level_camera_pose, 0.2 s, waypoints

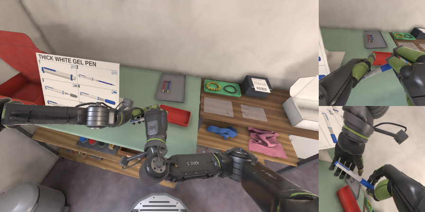R -3 419 314, 27 62 74, -27 -69 68, 11, tips 15 33 124, 23 59 126, 5 59 125, -10 42 56, -22 41 51. L -55 488 314, 61 77 -16, -2 -18 -98, 0, tips 64 -96 80, 22 -66 97, 5 -69 103, -12 -63 97, -30 -57 83. Base. Head 0 49. Camera 570, 0 76 66, 100 0 0
R499605329527562574473431568011t500500500i500500500m500500500r500500500l500500500 L486622328561577484498482402000t500500500i500500500m500500500r500500500l500500500 B500500500 E500500

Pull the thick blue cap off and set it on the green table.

R498604332526562574473431567000t502517494i499492497m500491496 Lm500499500
